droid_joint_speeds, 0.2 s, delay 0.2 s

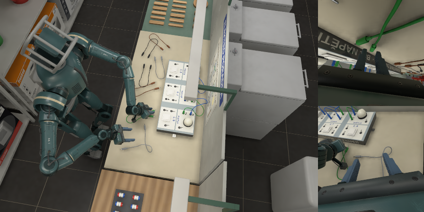R joints 78 74 -97 129 -147 36 55, 474 -216 161, 71 36 -61, 45 -89 0, 60. L joints 84 -7 -125 67 -122 81 -49, 554 34 30, 54 45 -71, -66 75 -2, 23. Torso joints 408. Base. Camera 693 -732 1572, -5 47 -88, 98 17 3

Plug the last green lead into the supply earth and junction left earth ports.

[0.00, 0.00, 0.00, 0.00, 0.00, 0.01, 0.00, 0.45, -0.05, -0.02, -0.02, -0.05, -0.02, -0.03, 0.00, 0.79, 0.000, 0.000, 0.000, 0.00]
